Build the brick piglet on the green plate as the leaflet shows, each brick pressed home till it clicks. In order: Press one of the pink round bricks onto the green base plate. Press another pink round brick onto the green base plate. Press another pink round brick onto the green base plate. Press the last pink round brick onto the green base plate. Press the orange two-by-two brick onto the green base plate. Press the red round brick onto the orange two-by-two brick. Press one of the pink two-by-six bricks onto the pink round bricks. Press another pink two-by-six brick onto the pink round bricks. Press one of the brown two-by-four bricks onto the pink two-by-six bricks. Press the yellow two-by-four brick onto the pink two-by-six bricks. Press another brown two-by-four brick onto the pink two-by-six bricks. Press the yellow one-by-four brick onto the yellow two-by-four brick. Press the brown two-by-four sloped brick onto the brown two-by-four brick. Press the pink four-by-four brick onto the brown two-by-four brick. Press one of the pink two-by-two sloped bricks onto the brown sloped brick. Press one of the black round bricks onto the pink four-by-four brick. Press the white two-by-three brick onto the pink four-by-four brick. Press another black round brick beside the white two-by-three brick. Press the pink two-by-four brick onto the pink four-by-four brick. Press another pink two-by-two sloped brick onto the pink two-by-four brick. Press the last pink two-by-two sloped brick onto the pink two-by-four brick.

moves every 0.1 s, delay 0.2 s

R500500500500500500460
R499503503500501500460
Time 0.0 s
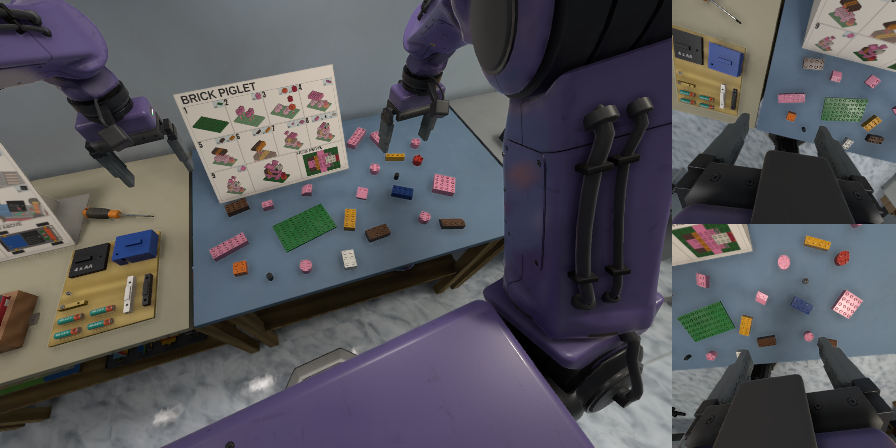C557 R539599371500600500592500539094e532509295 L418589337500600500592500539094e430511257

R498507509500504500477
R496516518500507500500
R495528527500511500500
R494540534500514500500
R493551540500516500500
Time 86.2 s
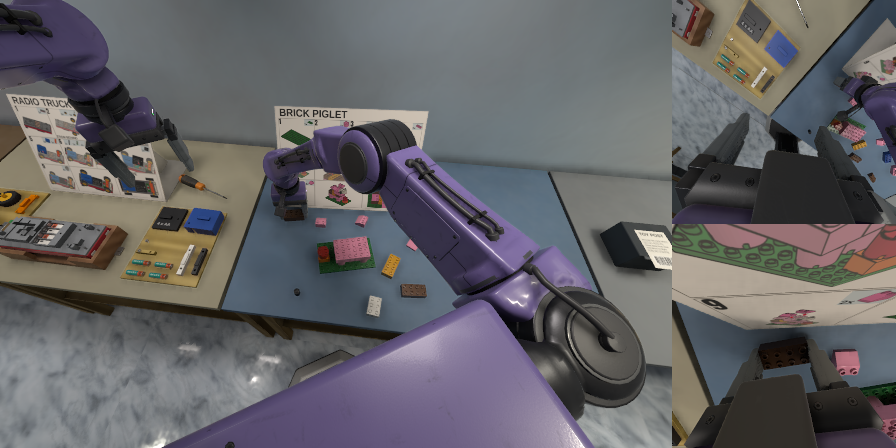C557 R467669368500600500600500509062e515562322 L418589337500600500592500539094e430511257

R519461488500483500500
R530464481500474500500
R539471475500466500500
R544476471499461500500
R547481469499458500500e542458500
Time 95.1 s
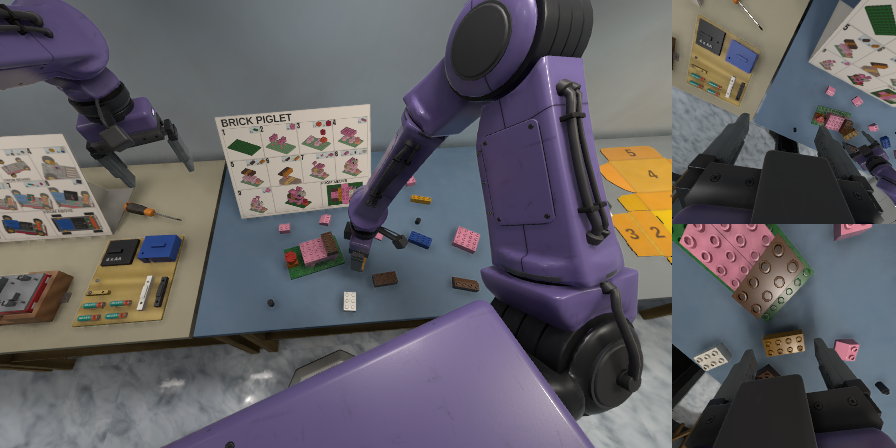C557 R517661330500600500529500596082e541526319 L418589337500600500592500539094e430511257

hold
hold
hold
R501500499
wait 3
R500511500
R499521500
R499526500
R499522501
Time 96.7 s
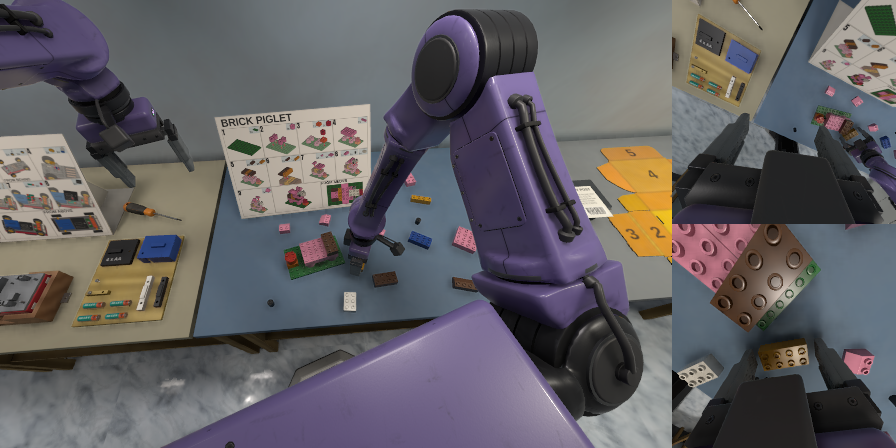C557 R517669330500600500530500595082e534532320 L418589337500600500592500539094e430511257

hold
hold
R500500500500500500460
R500500500500500500460
R500500500500500500460
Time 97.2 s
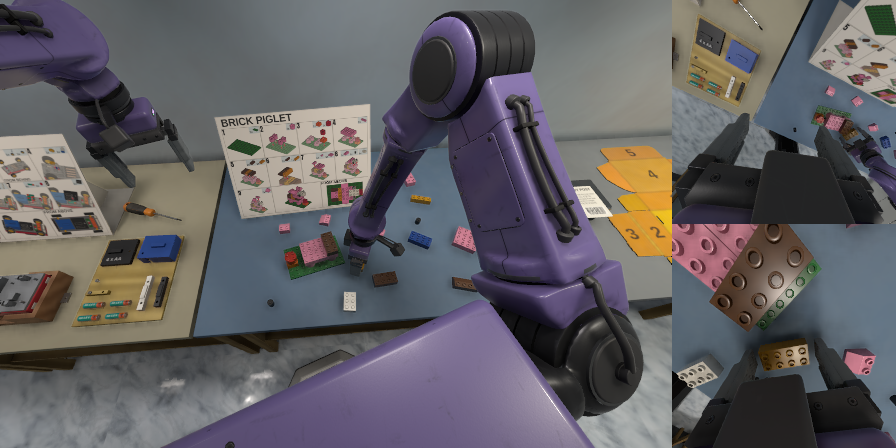C557 R517669330500600500530500595082e534532320 L418589337500600500592500539094e430512257

R500500500500500500490
R500499500500500500490
R500492500500500500490
R500482500
R500466500
R498453500500499500500e540468487
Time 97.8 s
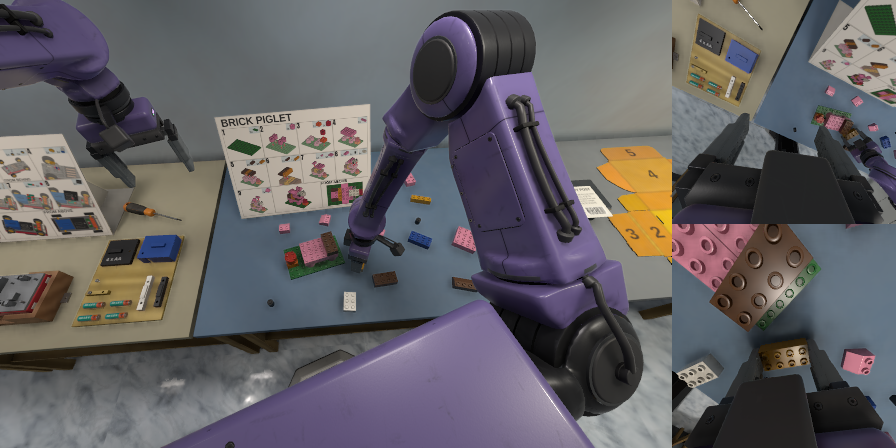C557 R517668330500600500530500595062e535531320 L418589337500600500592500539094e430511257

R489447501500494500500
R478448502500487500500
R464460504500478500500
R452474505500472500500
R445488507500468500500
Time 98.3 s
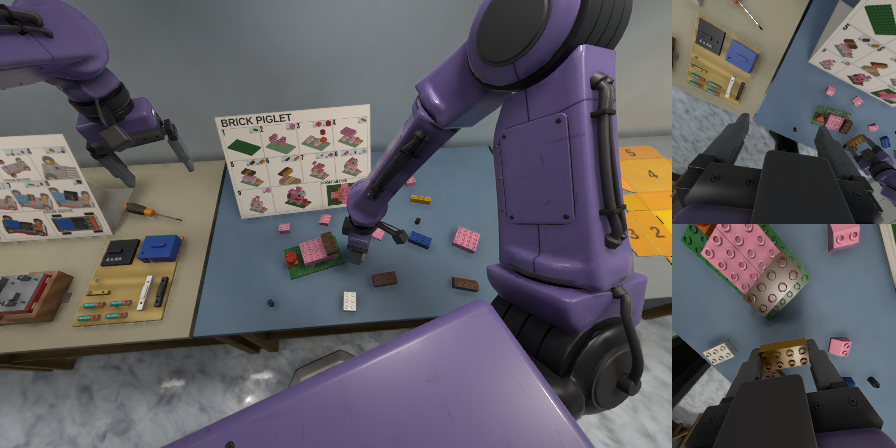C557 R514652331500600500523500597062e548521316 L418589337500600500592500539094e429512257

R443497507500468500500
R447503506500470500500
R454507505500474500500
R466509503500480500500
R477510502500486501500
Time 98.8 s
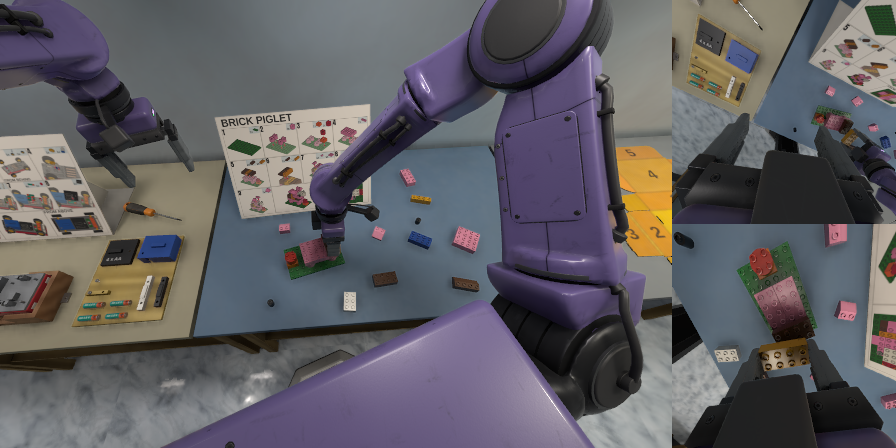C557 R495648333500600500484500599062e543527320 L418589337500600500592500539094e430511257

R487508501
hold
hold
hold
hold
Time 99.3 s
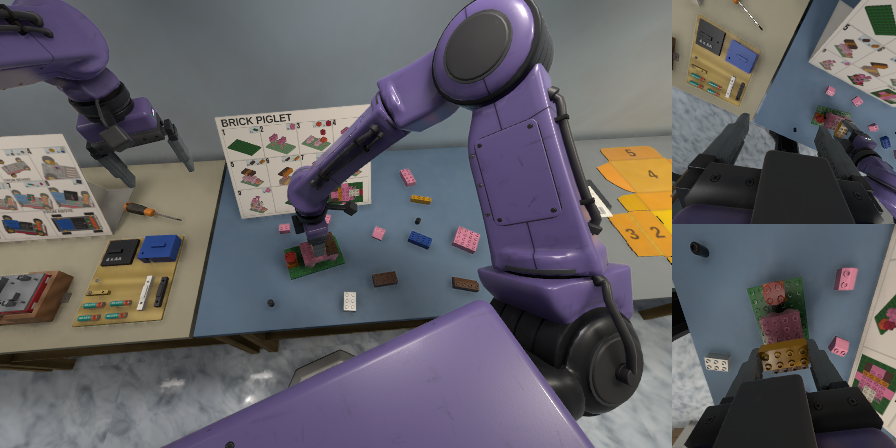C557 R487651333500600500469500595062e540531322 L418589337500600500592500539094e430511257

R500506500e500506503
R501512500500499500500
R502516501
R503516501
R503514501
R502512500
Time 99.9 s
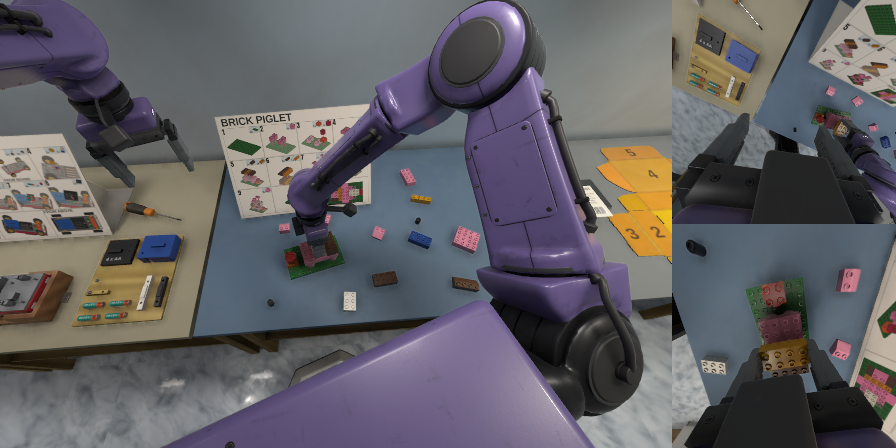C557 R487654334500600500468500595062e539534323 L418589337500600500592500539094e430511257

R501514500
R500516500
R500516500
R500518500
hold
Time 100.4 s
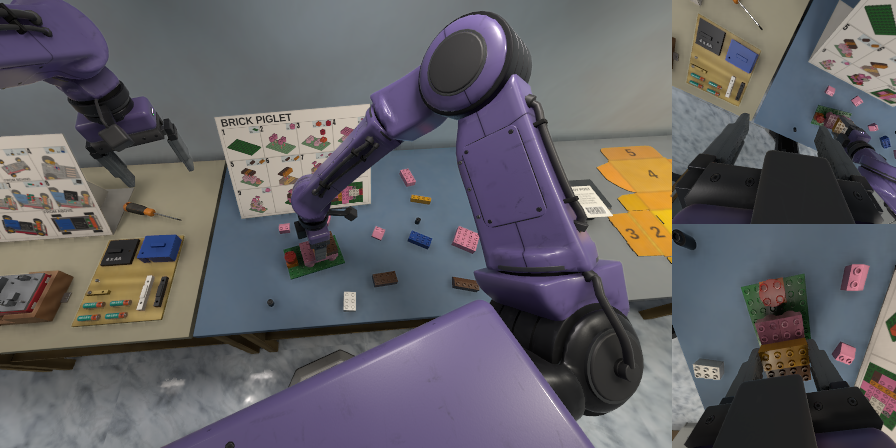C557 R487658335499600501468499595062e537536324 L418589337500600500592500539094e430512257

R501514500
R501509500
R501503500
R501501500
hold
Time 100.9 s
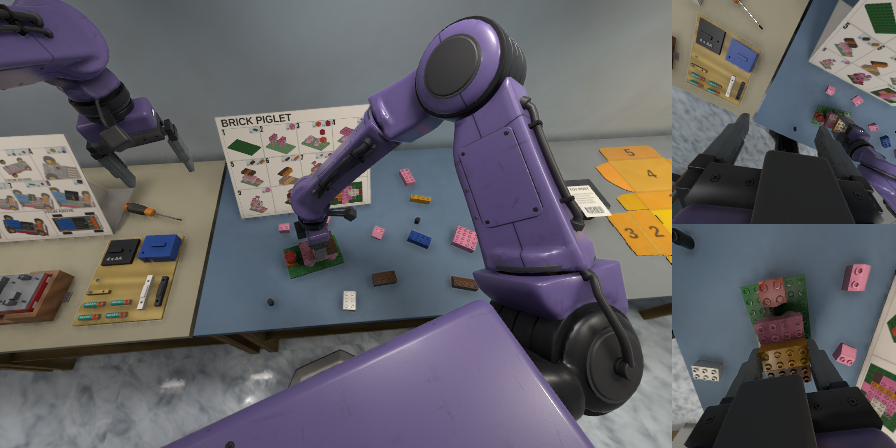C557 R487658335500600500468499595062e537536325 L418589337500600500592500539094e429512258

hold
hold
hold
hold
R500501500500500499520
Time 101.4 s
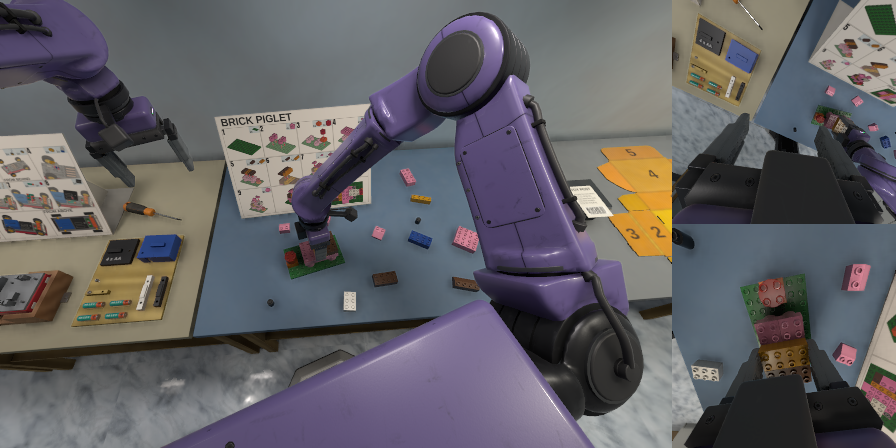C557 R488658334499600500468500595062e537536324 L418589337500600500592500539094e430511257

hold
hold
hold
R500498499
R500491499
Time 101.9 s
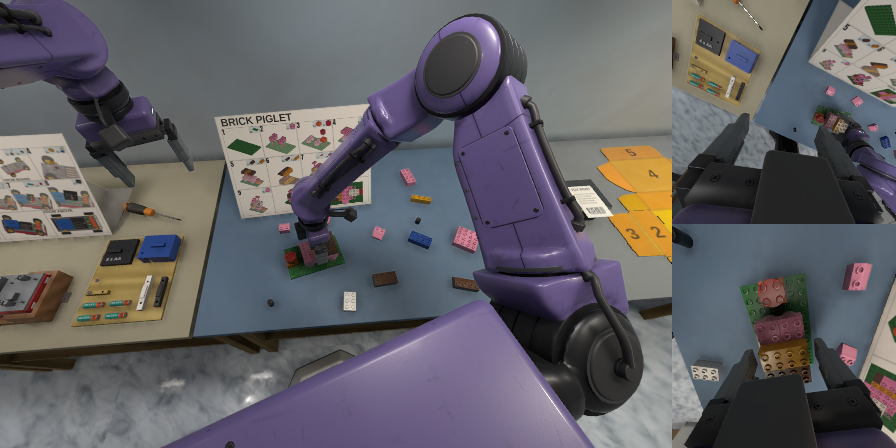C557 R488658334500600500468500595082e537536323 L418589337500600500592500539094e430511257

R502482499500498501500
R509475496500492501500
R519472492500484500500
R531477486500473500500e541484498
R540483483500465500500
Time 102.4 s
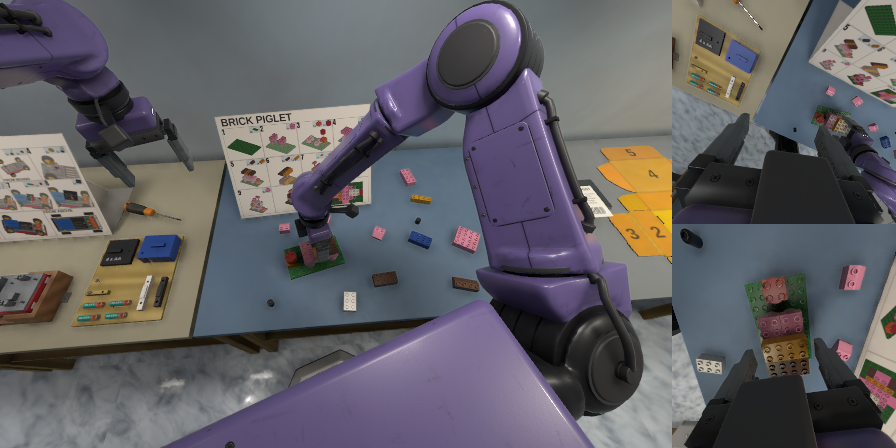C557 R490652333500600500463500593082e541532322 L418589337500600500592500539094e430511257

R545489481500460500500
R548493480500458499500
R549496479500458499500
R549500478500457499500e551502496
R548507478500458500500
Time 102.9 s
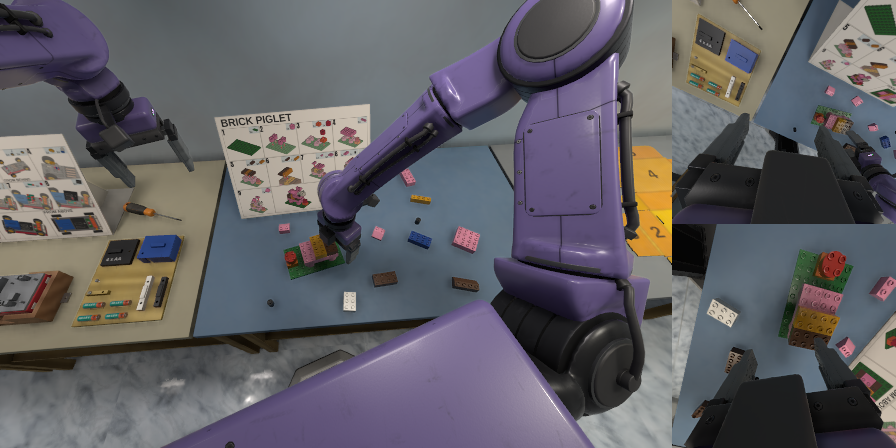C557 R506647327500600500424499564082e559528321 L418589337500600500592500539094e430511257

R548514479500458500500
R547522479500459499500
R546526480500460499500e533517500
R541527481500463499500e528518501
R535525484499469500500e524518501
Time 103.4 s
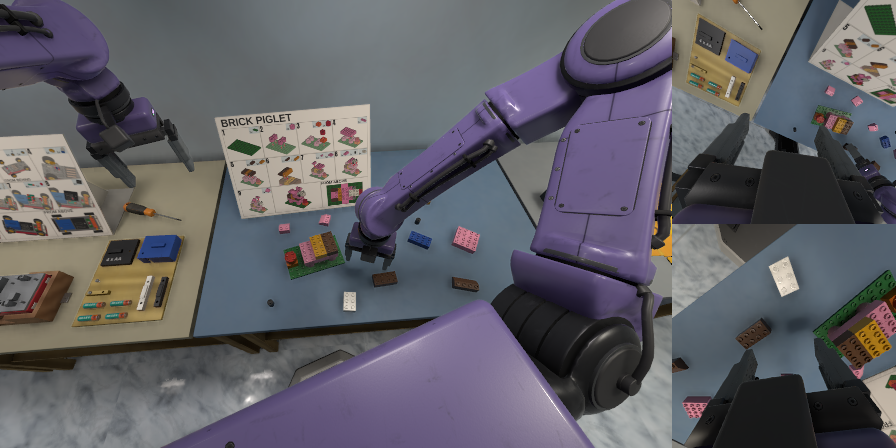C557 R523653319500600500401500516082e575531321 L418589337500600500592500539094e429512257

R526522488500477500500e516516503
R518518491500484500500e509513503
R510512495e504509503
Re501505502
hold
